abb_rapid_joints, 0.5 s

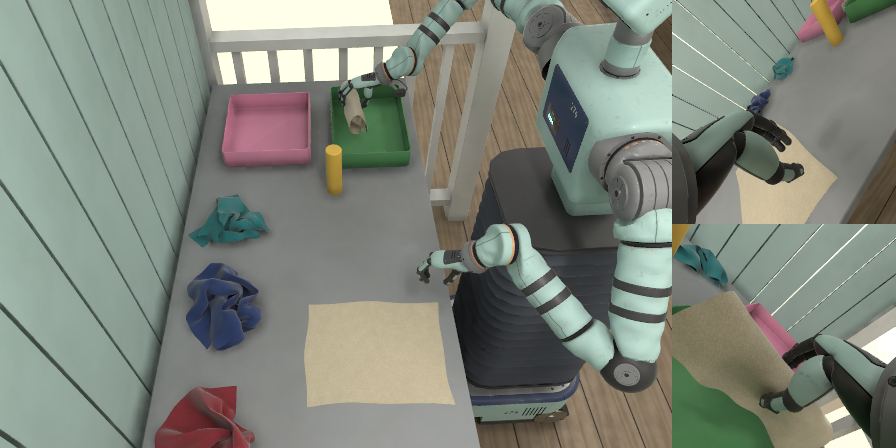R joints 43 90 -79 106 -5 -32 123, 478 -445 107, 34 -2 -94, 94 -6 34, 41, tips 13 10 105, 17 63 105, 4 64 106. L joints 2 43 -29 142 41 -92 64, 331 177 108, 8 -2 -100, -96 28 -8, 29, tips 12 -19 105, 18 -60 105, 3 -60 106. Torso joints 307. Base. Camera 558 822 1067, -1 -65 -76, -100 4 -2
T_ROB_R: MoveAbsJ [43.3,90.3,-78.8,106.5,-5.1,-32.3,123.3], vmax, fine, tool0;
T_ROB_R: g_MoveTo 40.8;
T_ROB_R: Set_thumb [13.3,9.9,104.8];
T_ROB_R: Set_index [17.5,62.6,105.4];
T_ROB_R: Set_middle [3.7,64.1,105.9];
T_ROB_L: MoveAbsJ [2.2,42.8,-28.9,141.8,40.9,-92.0,63.7], vmax, fine, tool0;
T_ROB_L: g_MoveTo 28.6;
T_ROB_L: Set_thumb [12.4,-18.6,104.7];
T_ROB_L: Set_index [17.5,-59.8,105.4];
T_ROB_L: Set_middle [3.4,-59.9,105.6];
Set_torso [307.4];
Set_base [0.0,0.0,0.0];

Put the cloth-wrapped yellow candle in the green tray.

T_ROB_R: MoveAbsJ [43.4,90.1,-78.7,106.2,-4.9,-32.5,123.2], vmax, fine, tool0;
T_ROB_R: g_MoveTo 26.2;
T_ROB_R: Set_thumb [14.1,29.4,101.7];
T_ROB_R: Set_index [17.6,52.3,103.4];
T_ROB_R: Set_middle [3.8,56.8,103.7];
T_ROB_L: MoveAbsJ [2.1,42.8,-28.9,141.8,40.9,-92.0,63.7], vmax, fine, tool0;
T_ROB_L: g_MoveTo 28.5;
T_ROB_L: Set_thumb [12.5,-19.0,104.2];
T_ROB_L: Set_index [17.5,-59.8,105.3];
T_ROB_L: Set_middle [3.3,-60.0,105.7];
